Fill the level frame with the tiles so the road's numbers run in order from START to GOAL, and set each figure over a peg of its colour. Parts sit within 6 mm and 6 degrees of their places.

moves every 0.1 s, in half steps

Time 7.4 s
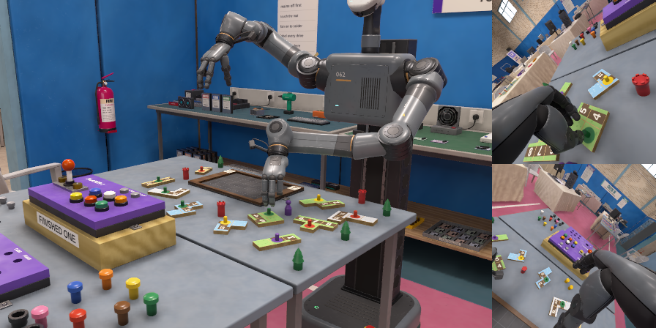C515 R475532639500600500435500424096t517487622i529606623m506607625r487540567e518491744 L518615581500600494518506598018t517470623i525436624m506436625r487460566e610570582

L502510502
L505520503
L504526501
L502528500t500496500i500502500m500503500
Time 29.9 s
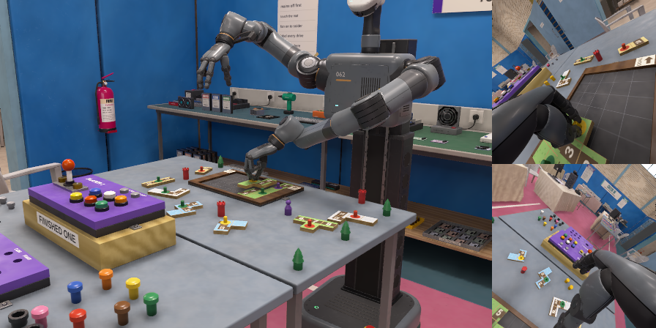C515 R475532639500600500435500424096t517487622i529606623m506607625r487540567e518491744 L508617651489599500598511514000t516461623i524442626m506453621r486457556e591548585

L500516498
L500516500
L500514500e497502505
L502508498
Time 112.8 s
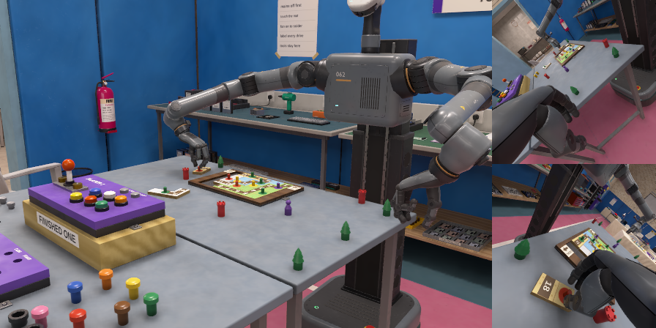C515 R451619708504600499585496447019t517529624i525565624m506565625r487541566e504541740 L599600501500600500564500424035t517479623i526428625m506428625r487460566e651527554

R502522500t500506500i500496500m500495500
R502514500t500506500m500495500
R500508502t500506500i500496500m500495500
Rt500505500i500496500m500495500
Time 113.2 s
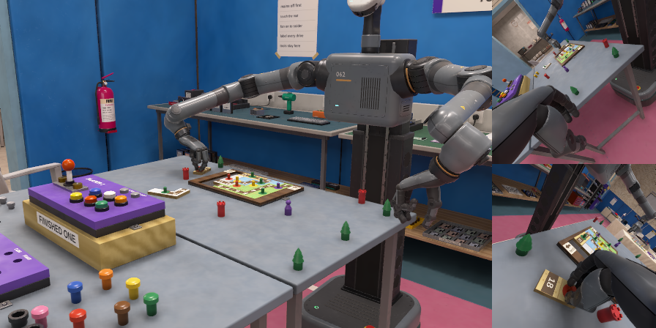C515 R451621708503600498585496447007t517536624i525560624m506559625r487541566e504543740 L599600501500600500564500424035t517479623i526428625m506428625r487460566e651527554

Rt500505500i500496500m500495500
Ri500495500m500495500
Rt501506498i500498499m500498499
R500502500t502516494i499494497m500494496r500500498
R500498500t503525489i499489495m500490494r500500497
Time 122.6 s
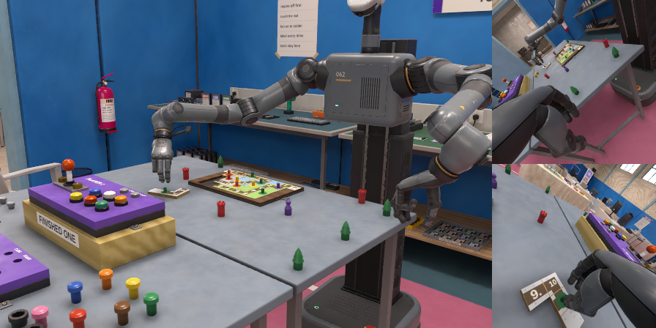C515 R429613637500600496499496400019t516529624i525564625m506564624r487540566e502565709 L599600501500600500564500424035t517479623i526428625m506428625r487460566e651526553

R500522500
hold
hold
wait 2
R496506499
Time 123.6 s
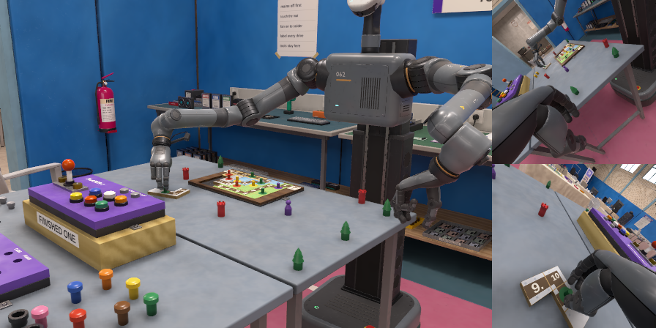C515 R427619637499600497499497400017t516530624i525564625m506564624r487540566e502566706 L599600501500600500564500424035t517479623i526428625m506428625r487460566e651526553

R502516500t500506500
Rt500506500i499495500m500495500
Rt500506500i500495500m500495500
Rt500506500i499495500m500495500
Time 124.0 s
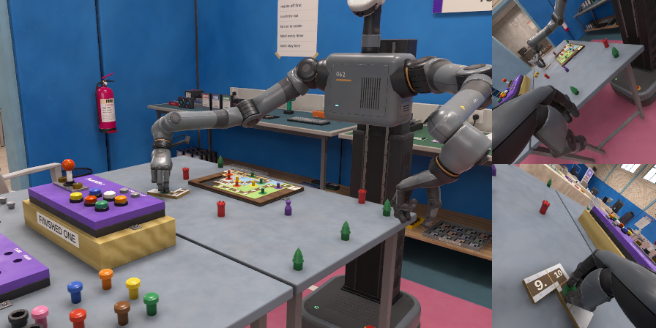C515 R428621637499600497499497400005t516537624i525558625m506558625r487540566e502567705 L599600501500600500564500424035t517479623i526428625m506428625r487460566e651526553

Rt501501499i500499499m500495500
Rt502511496i500494498m500496498
Rt503521491i499490496m500493495r500500498
R500498500r500500497 L501500504500502500500
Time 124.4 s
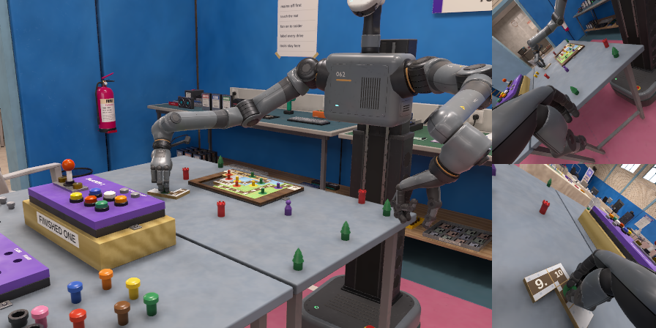C515 R427621637499600497499497400001t517539623i524557625m506555624r487540566e502567705 L599600501500600500564500424035t517479623i526428625m506428625r487460566e651526553

R500478502500502500500i499489496m500493496 L502500520500508500500
R501458506500506500500r500500497 L507502539500514500500
R506446519500516500500r500500497 L511504567500524500500
R514444534498530498500t503519492i499488495m500492496 L513504587500532500500
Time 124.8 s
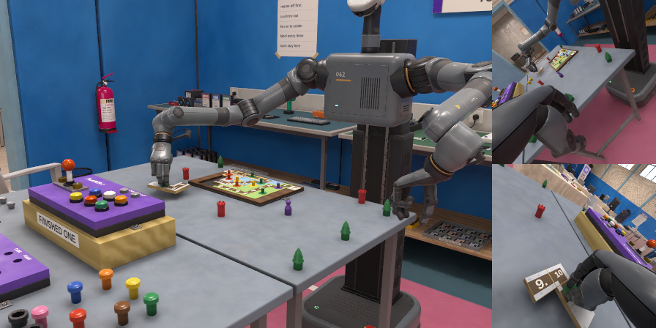C515 R428615638499600497496497400000t516540623i524557625m506556624r487540562e503566711 L600601507500600500558500419035t517479623i526428625m506428625r487460566e658523554

R519460539498536498500t503521491i499487494m500491495r500500497 L514504599500536500500
R520480536498538500500t503524490i499485494m500490495 L515506603500536500500e546476512
R520492534498538500500t504525489m500489495r500501497 L515508603502536500500e540478514
R520496534498540500500 L512508602502536502500e534482513
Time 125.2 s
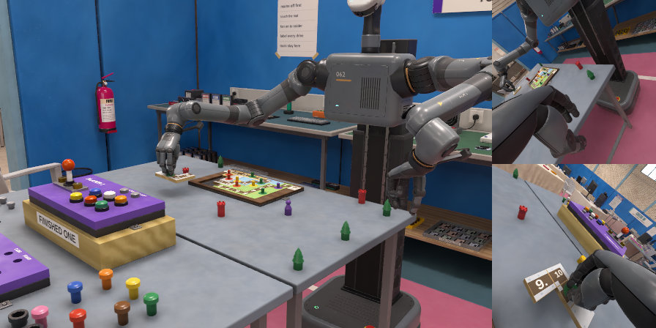C515 R433608646498600495466495406000t516541623i524557625m506556624r487540559e510569726 L603602532500600500531500405035t517479623i526428625m506428625r487460566e669518557

R521500532498540500500m500489494 L514508601502538500500
R525500531498538500500r500501499 L514506601502538500500
R525500531498538500500 L512506602502536500500
R525500531498540500500 L512508602500536500500
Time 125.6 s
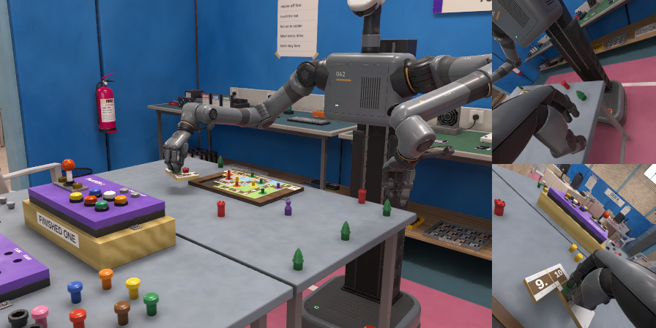C515 R438608653495600494440493420000t516541623i524558625m506555623r487541557e520574735 L606604554500600500503500400035t517479623i526428625m506428625r487460566e675516560

R527500529498540502500i499483493m500490495r500501499 L514510601500536500500
R528500526498538502500 L514514599502536500500e500498500
R528500525498538500500 L513522597502536500500e487504495
R528500523500538500500 L511530588502532500500
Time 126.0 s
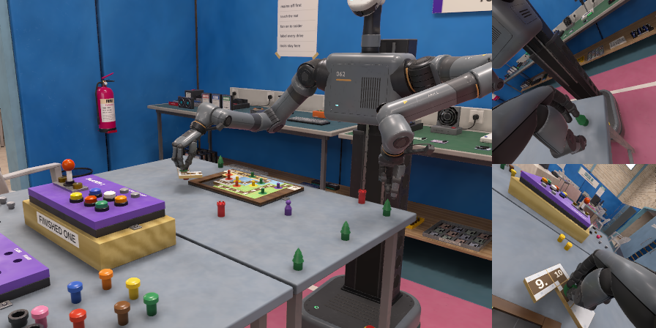C515 R444608659492600494420490441000t516541623i524558625m506554623r486542556e530580739 L609607576500600500475500403035t517479623i526428625m506428625r487460566e675516560

R529502522500538502500 L507532558502520500500
R533500521500538502500 L505530530502510500500
R535500519500538502500m500492496 L502518510500504500500
R535500519500538502500
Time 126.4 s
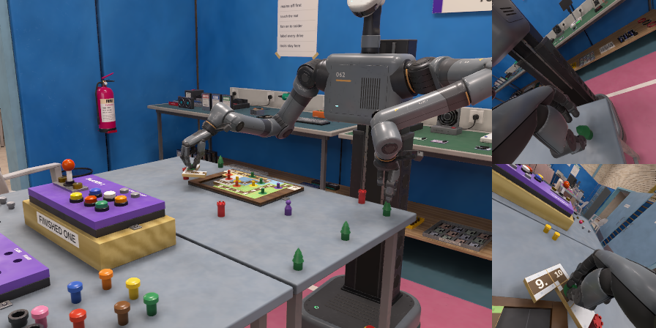C515 R450608663490599496408489463000t516541623i524558625m506553623r486542556e539585738 L610613585500600501466501406035t517479623i526428625m506428625r487460566e673519559

R533500517500538502500 L500500500
R534500517500538502500
R536502515500538502500
R538502514500538502500
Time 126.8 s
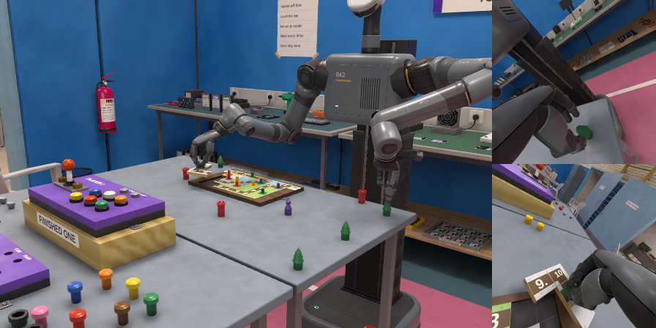C515 R457608667487599498401487492000t516541623i524558625m506553623r486542556e547590734 L610613585500600501466501406035t517479623i526428625m506428625r487460566e673519559

R538502512500538502500
R537504510502538502500
R537508508502536502500
R537516508500534500500
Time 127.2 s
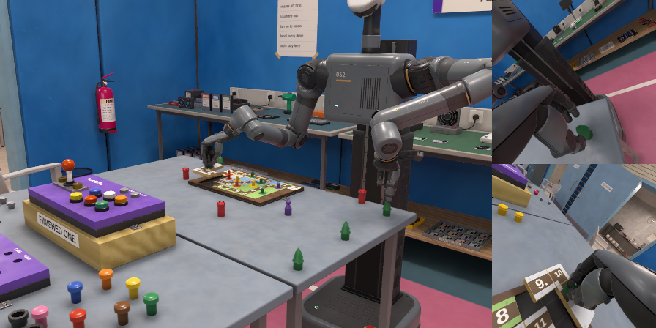C515 R467609670485599503404484524000t516541623i524558625m506553623r486542556e553594729 L610613584500600501466501406035t517479623i526428625m506428625r487460566e673519559

R528524506500526500500
R517526502502514500500
R506516501502506500500t503523490m500493497
hold
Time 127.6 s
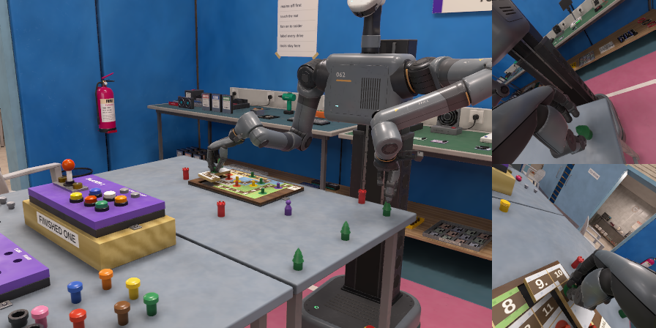C515 R471613671485599505408484536000t516541623i524558625m506553623r486542556e556596726 L610613584500600501466501406035t517479623i526428625m506428625r487460566e673519559

hold
hold
R498502500498496502500e501492514
R498504500497492505500
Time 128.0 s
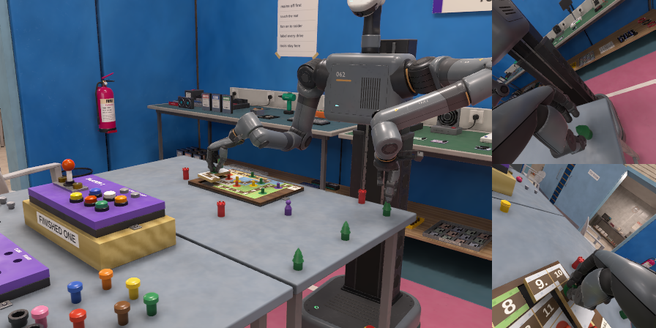C515 R470614671484599504408483534000t516541623i524558625m506553623r486542556e556595727 L610613584500600501466501406035t517479623i526428625m506428625r487460566e673519559

R496508501497490505500i499482492
R496510501497490505500
R496510501497492503500
R500512500498496502500
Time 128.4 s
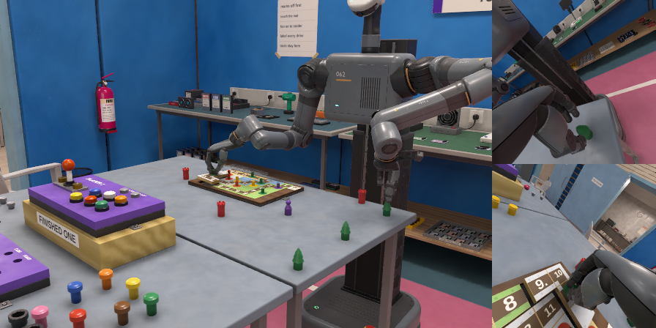C515 R470616671481598501406482529000t516541623i524557625m506553623r486542556e558593731 L610613584500600501466501406035t517479623i526428625m506428625r487460566e672519559

R502510500
R504504499500500500500
R502504502499500496500
R500508500498500492500
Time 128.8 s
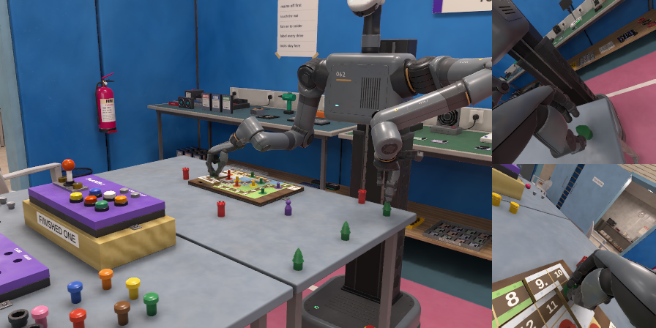C515 R470618671483598501406483529000t516541623i524557625m506553623r486542556e559593732 L610613584500600501466501406035t517479623i526428625m506428625r487460566e672519559

R496510501498500490500
R494510501498500490500
R496508501499500494500
R498504500t502518493i499486495m500495498
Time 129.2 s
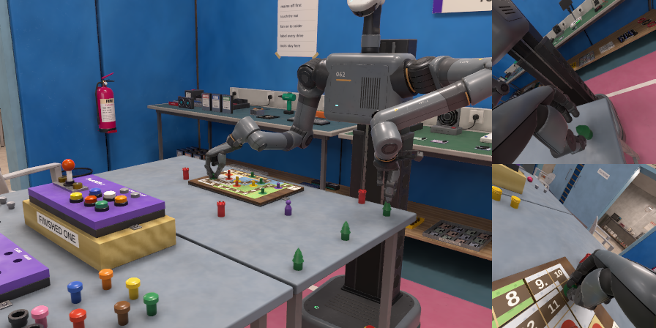C515 R469620671488599500405489529000t516541623i524557625m506553623r486542556e558594730 L610613584500600501466501406035t517479623i526428625m506428625r487460566e672519559

R500502500t501506498i500495498m500498499
R500502500t500499500i500501500m500501500
Rt500499500i500501500m500501500
Rt500498500i500501500m500502500
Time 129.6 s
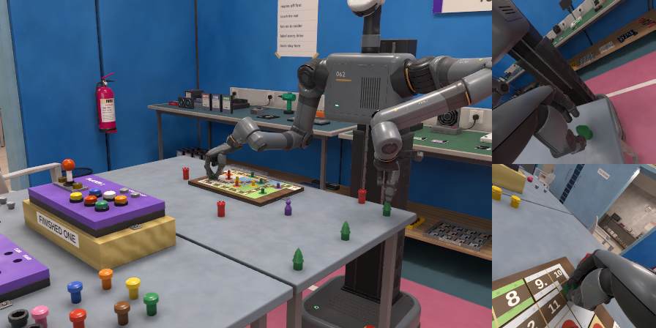C515 R469620671488599500405489529001t516539623i525560625m506555624r486542556e558594730 L610613584500600501466501406035t517479623i526428625m506428625r487460566e672519559

Rt500498500i500501500m500503500
Rt500493500i500504499m500507500r500499502
Rt500491500m500508501r500499505
Rt500491500i500503499m500508501r500500506
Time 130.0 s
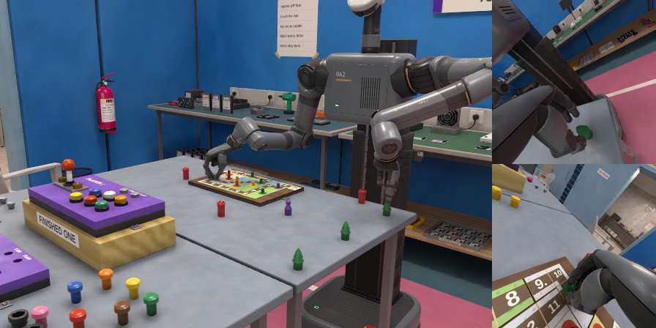C515 R469620671488599500405489529012t517534623i525564625m506562624r487541559e558594730 L610613584500600501466501406035t517479623i526428625m506428625r487460566e672519559

Rt500492501i500501500m500502501r500499505
Rt500494501i500499500r500499505 L499508504
Ri500498500r500499504 L496522509
R500502500 L496534509
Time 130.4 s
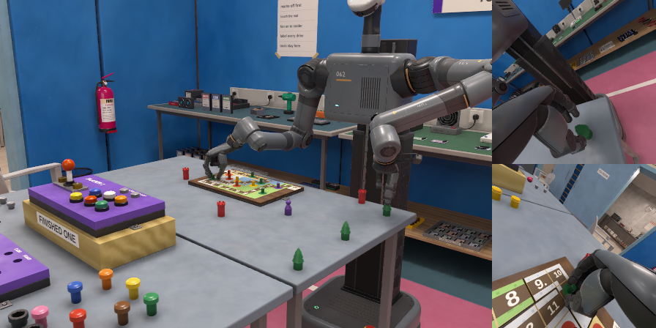C515 R469620671488599500405489529016t517530623i525563624m506563625r487540565e558594730 L609616586500600501466501406035t517479623i526428625m506428625r487460566e671520558

Rr500500502 L497544505
L500542500t500495500i499506500m500505500
Rt500497501 L500530498
L500516500i499506500m500505500
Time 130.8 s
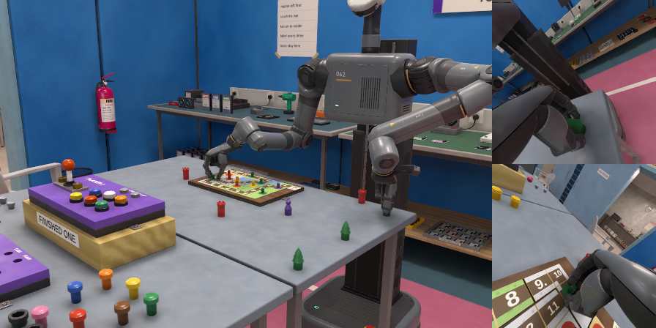C515 R469620671488599500405489529016t517530623i525563624m506563625r487540567e558594730 L609623586500600501466501406027t517476623i525432625m506431625r487460566e669525557

Lt500496500i499506500m500505500
Rt500497501 L500502500t500496500i499506500m500505500
Li499507500m500505500
Rt500498501 L500500500t500501500i500502499m500505500
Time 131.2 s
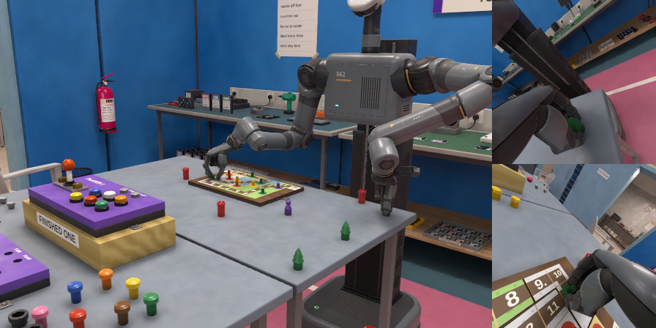C515 R469620671488599500405489529016t517530623i525563624m506563625r487540567e558594730 L609624586500600501465501406018t517473624i525438626m506438625r487460566e669526557

Lm500505500
Lm500505500
R500500500 L498488500t500498500i500501500m500501500
R500496500 L498470500t501492499i500503500m500501499
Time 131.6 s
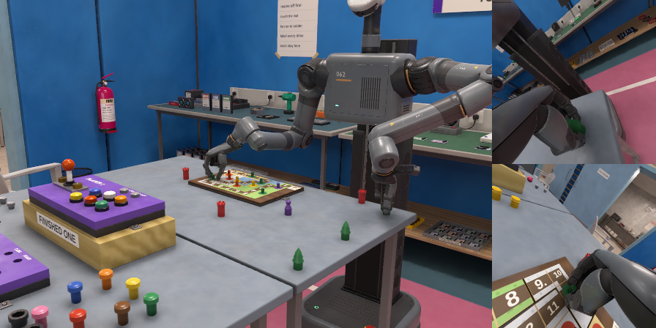C515 R469620671488599500405489529016t517530624i525563624m506563625r487540567e558594730 L609622586500600501466501406018t517475624i525439625m506441625r487460566e669525557

R500486500t500491501i501506500m500506500 L485450507500494500500t501488498i500505499m500503498r500500497
R500474500t500489500i501508500m500508500 L463432516500484500500
R492462492500496498500t500494499 L443436527502474500500t500490498i499507498m500506498r500500497e483478496
R477454479500490498500t500499499 L424456535502468500500t501489497m500507497r500500497e465490489
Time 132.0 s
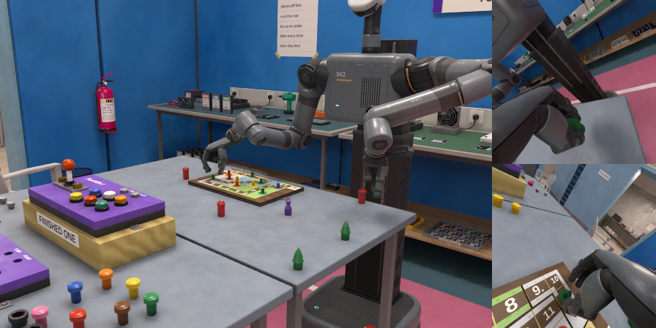C515 R468613670489599499404489527032t517521624i526570624m506570625r487540567e556594729 L600610590500600501479501402015t517472624i525440625m506441625r487460563e669520557

R457460462500480498500 L412476538500464500500t501488497i499508498r500500497
R439478446500470498500e430492479 L412488538500462500500t501486496m500507497r500500497
R431494438501464496500e423490476 L415496539502462502500r500500497
R428498436502464498500e426486471 L413498540502462502500
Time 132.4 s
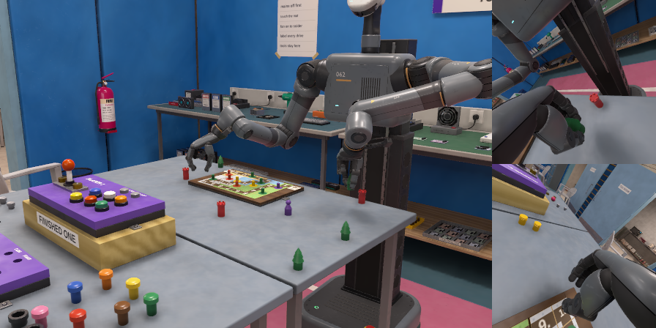C515 R455609658492600498400492505032t517522624i526570624m506571625r487540567e542593724 L581607599500600501507501400015t516472624i525440625m506441625r487460559e658522554

R428498434500464498500e431482468 L413500540500462502500i499508497r500499498
R428500432500464498500e433476466 L413502540500462502500
R428502434502462498500 L413502540500462502500
R428502434502462498500 L413500540500462502500r500499499
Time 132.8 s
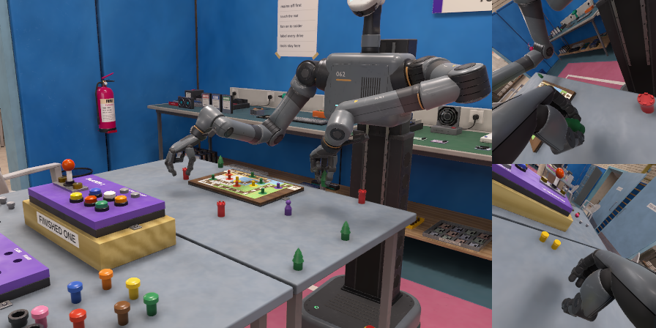C515 R439609644495600498403494477032t517522624i526570624m506571625r487540567e526588716 L561607608500600501535501406015t516472623i525440625m506441625r487459558e645525553

R428500432500464498500 L413500540500462502500e433502505
R430500432500464500500e467480472 L412500538498462502500e430498507
R430502432500462500500e442458443 L412502538498462502500e431504511
R429504430503462497500 L413502540500464502500
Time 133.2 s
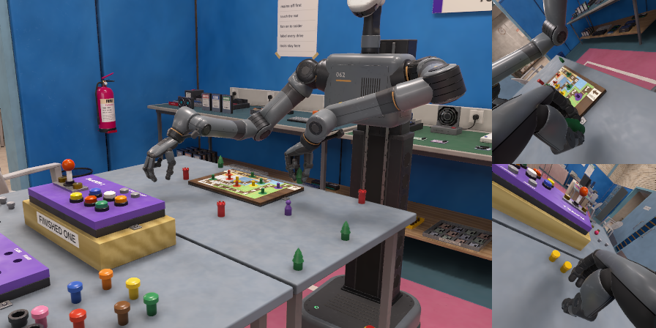C515 R425609631496600498411496455032t517522624i526571624m506571625r487540567e513580705 L545607615500600501557501418015t516472623i525440625m506441625r487458557e630526555

R431508431502464500500 L414502538501464504500
R437518436502466500500 L414504538501462504500
R448520448500472500500 L414508538500462502500
R468522466500482502500 L416514537498464502500
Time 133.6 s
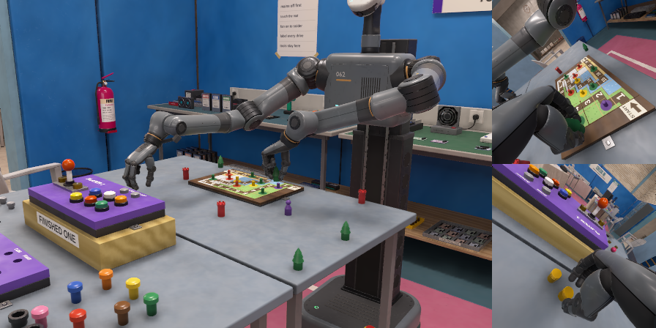C515 R410612617498600499425498434032t517523624i526571624m506571625r487540567e503566687 L523608625499600501579501439015t516472623i525440625m506441625r487458557e616533560

R486522485500492502500 L433520531498470502500
L457526520498480502500
L479522509498490502500
L494512501t502488497i499507498m500506498r500499499
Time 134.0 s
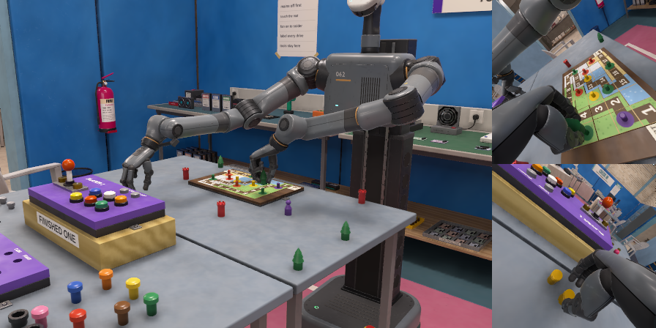C515 R409614616498600499427498432032t517523624i526571624m506571625r487540567e502564682 L515613629498600500586501450015t516472623i525440625m506441625r487458557e608542566

Lt502490498i500506498m500505498
hold
L500500500
R500500500 L498502500500500502500
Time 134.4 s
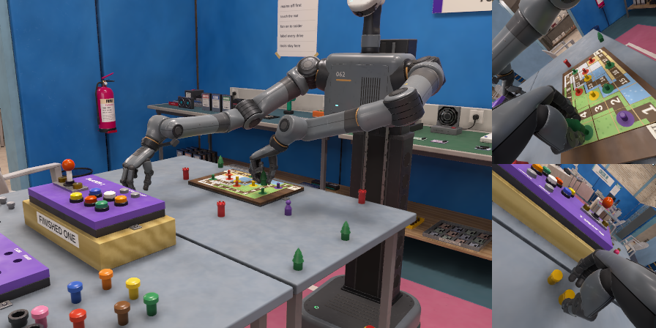C515 R409614616497600499427498432032t517523624i526571624m506571625r487540567e502564683 L515613629498600500586502450015t517472624i525440625m506441625r486457556e608542566

L498506502501500504500
L498510502501500506500
L498512500501500506500
L498512500
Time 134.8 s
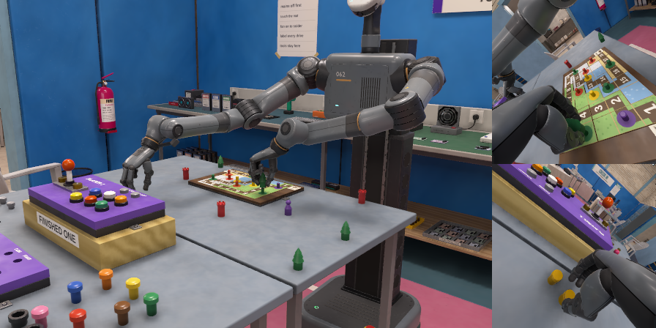C515 R409614616497600499427498432032t517523624i526571624m506571625r487540567e502564682 L514615629494600501586505450015t517472624i525440625m506441625r486457556e610545566

L500512500
L500514500
L500516500
L500520500
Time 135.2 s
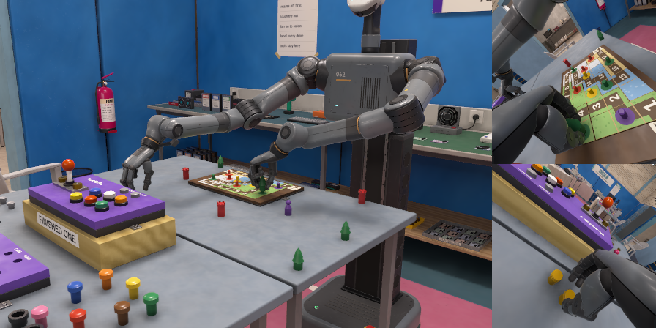C515 R409614616497600499427498432032t517523624i526571624m506571625r487540567e502564682 L514618629494600501586505450015t517472624i525440625m506441625r486457556e610547567

L500522500
L500516500
hold
L502504500
Lt501488497
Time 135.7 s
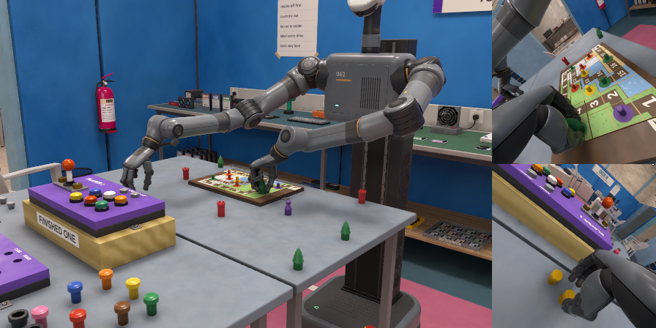C515 R409614616497600499427498432032t517523624i526571624m506571625r487540567e502564682 L514621629494600501586506450015t517472624i525440625m506442625r486457556e610549568

Lt501486497i499507498m500505498
R497504503 Lt500493499i500504499m500503499
R491512506 Lt501500500i500501500m500501500
R491520506 Lt500501500i500499500m500499500
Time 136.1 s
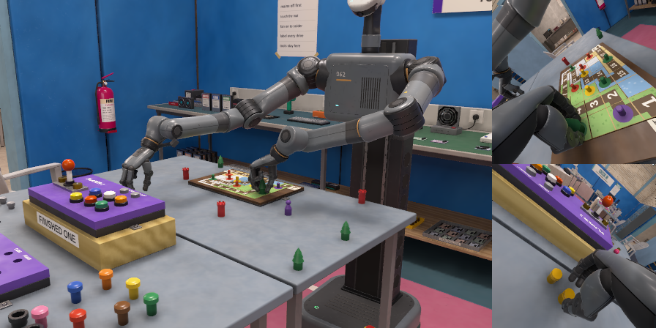C515 R408616617497600499427498432032t517523624i526571624m506571625r487540567e502563682 L514621629494600501586506450016t516473624i525440625m506441625r486457556e610549568

R497526503 Lt500502500i500498500m500498500
R500524500500498500500t500506500i500496500m500495500 Lt500502500i500497500m500497500
R500518500 Lt500503500i500497500m500497500
R500512500i500496500m500495500 Lt500505500i501492500m500490500r500501504
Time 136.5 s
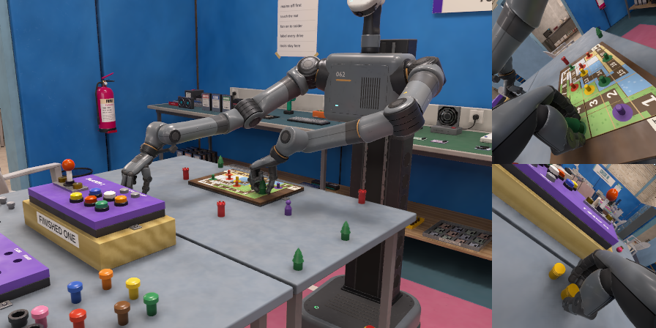C515 R408621617498600499427498432025t517526624i525568624m506567625r487540567e502563680 L514621629494600501586505450021t517476624i525437625m506438625r486457556e610550568

Rt500504500i500496500m500495500 Lt500503500r500501505
Rt500504500i500496500m500495500 Lt500500499r500501505
Rt500501500i500496500m500494500 Lt500499500r500501505
Ri500499500m500499500 Li500499500r500501505
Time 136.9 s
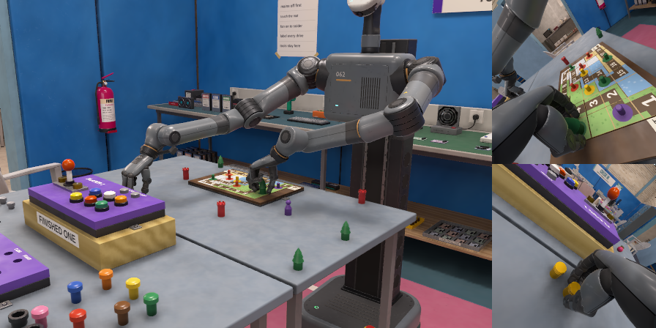C515 R408621617498600499427498432019t517529624i525564625m506563625r487540567e502563679 L514621629494600501586505450031t517478624i526430625m506430625r487458561e610550568

Rt500506498i500499499m500498498r500500499 Lr500501504
Rt501512497i500497499m500496498r500500497 Lt500499500
R502490500t501514496i500495498m500494497 L500488500r500500501
R502472502r500500497 L500468500r500500501
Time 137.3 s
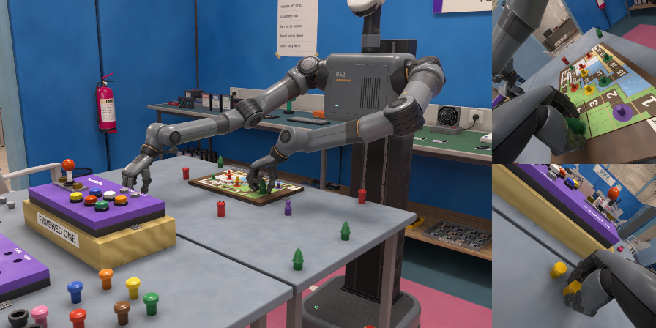C515 R408621617498600499427498432015t517532623i525563624m506562625r487541564e502563680 L514620629494600501586506450031t517477624i526430625m506429625r487460566e610549568

R512452510500496500500i500494498m500493497r500500497 L502444498498498500500t500502500i500498500m500498500e501464485
R532438524500488500500r500500497 L504422491498496500500e504450481
R554440539500480500500i500495499r500500497 L506428464500488500500e521456475
R572454548500474500500r500500497 L508456426500474500500e541478472
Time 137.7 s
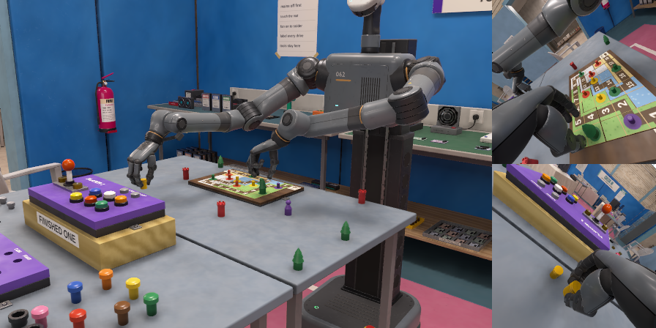C515 R413611620497600499431498427014t517532623i525563624m506562624r487541561e503568693 L514608627493600500588506452034t517478624i526428625m506428625r487460567e612540563

R583474551500470498500 L513484401500466500500e554494474
R585486553500468498500r500501497 L515496392502464500500
R586494555500468498500 L513498391502462498500
R588498554500468498500 L513500393500462498500
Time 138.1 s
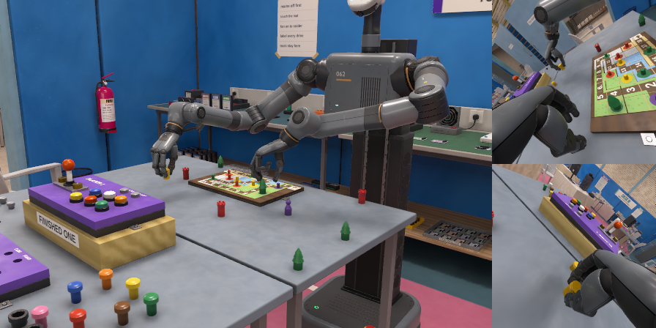C515 R433606633497600499452498412014t517532623i525563624m506562624r487541557e510574714 L518604602494600499598505480035t517479624i526428625m506428625r487460567e624540558

R586500555500468498500r500501499 L513500393500464498500
R588500554502468498500 L513500393500464500500
R588498554502468498500 L513500393500464500500
R588500554500468498500 L513500391500462498500
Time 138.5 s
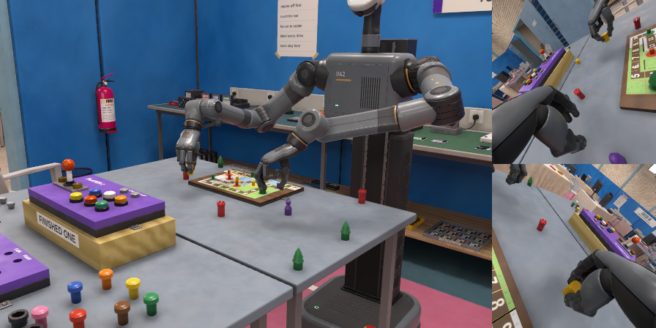C515 R453605644498600499474498403014t517532623i525563624m506562624r486542557e519576730 L520604579495600498600505507035t517479624i526428625m506428625r487460567e633540556

R588500554500468498500 L513500393500462498500e521496495
R588500554502468498500 L512500395500464500500e520494496
R587502552502468498500 L511500393500464500500e514494497
R587504552500468500500 L513500393500464500500
